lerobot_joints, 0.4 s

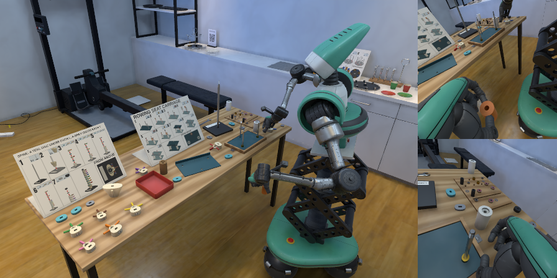R joints 98 44 -124 131 -143 97 -8, 410 -177 58, 32 13 -94, 38 -92 0, 14, tips 18 26 106, 17 67 107, 6 44 74, -10 40 66, -22 39 60. L joints -34 28 52 118 92 -99 -54, 208 400 77, -24 -25 -94, -71 71 0, 12, tips 17 -28 107, 18 -64 108, 6 -45 63, -10 -43 56, -22 -42 51. Torso joints 213. Base. Camera -54 1468 940, 40 -77 -49, -89 -46 1
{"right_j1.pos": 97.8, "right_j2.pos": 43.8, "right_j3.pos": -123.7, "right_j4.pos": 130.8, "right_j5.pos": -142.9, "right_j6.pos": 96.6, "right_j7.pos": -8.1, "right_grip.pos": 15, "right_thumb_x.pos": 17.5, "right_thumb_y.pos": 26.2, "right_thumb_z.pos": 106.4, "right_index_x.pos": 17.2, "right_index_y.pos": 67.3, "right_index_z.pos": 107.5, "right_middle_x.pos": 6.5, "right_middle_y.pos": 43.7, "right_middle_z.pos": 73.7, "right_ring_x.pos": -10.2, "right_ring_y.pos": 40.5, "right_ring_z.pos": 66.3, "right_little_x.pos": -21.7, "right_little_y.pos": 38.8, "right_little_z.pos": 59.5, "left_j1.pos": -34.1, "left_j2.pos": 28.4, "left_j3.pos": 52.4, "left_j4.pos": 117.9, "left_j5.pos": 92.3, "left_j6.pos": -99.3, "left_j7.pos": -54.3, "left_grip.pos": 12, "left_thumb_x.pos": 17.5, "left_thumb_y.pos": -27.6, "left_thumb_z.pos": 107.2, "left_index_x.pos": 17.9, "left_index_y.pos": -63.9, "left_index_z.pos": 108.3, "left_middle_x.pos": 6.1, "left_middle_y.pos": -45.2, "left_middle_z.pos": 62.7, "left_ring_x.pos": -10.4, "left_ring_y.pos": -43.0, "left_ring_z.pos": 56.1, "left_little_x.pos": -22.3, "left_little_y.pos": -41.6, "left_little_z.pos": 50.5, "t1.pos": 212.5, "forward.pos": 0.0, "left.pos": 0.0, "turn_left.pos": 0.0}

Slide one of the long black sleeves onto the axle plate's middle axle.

{"right_j1.pos": 109.9, "right_j2.pos": 72.3, "right_j3.pos": -127.2, "right_j4.pos": 134.3, "right_j5.pos": -150.8, "right_j6.pos": 74.6, "right_j7.pos": -43.5, "right_grip.pos": 15, "right_thumb_x.pos": 17.4, "right_thumb_y.pos": 26.2, "right_thumb_z.pos": 106.4, "right_index_x.pos": 17.1, "right_index_y.pos": 67.3, "right_index_z.pos": 107.4, "right_middle_x.pos": 6.5, "right_middle_y.pos": 43.8, "right_middle_z.pos": 73.9, "right_ring_x.pos": -10.3, "right_ring_y.pos": 40.6, "right_ring_z.pos": 65.8, "right_little_x.pos": -21.5, "right_little_y.pos": 38.8, "right_little_z.pos": 59.5, "left_j1.pos": -34.0, "left_j2.pos": 28.4, "left_j3.pos": 52.5, "left_j4.pos": 117.9, "left_j5.pos": 92.3, "left_j6.pos": -99.4, "left_j7.pos": -54.3, "left_grip.pos": 0, "left_thumb_x.pos": 17.7, "left_thumb_y.pos": -33.8, "left_thumb_z.pos": 104.9, "left_index_x.pos": 19.5, "left_index_y.pos": -53.8, "left_index_z.pos": 103.0, "left_middle_x.pos": 6.1, "left_middle_y.pos": -44.5, "left_middle_z.pos": 62.5, "left_ring_x.pos": -10.7, "left_ring_y.pos": -42.4, "left_ring_z.pos": 55.8, "left_little_x.pos": -22.0, "left_little_y.pos": -41.6, "left_little_z.pos": 50.4, "t1.pos": 212.1, "forward.pos": 0.0, "left.pos": -0.3, "turn_left.pos": 0.0}
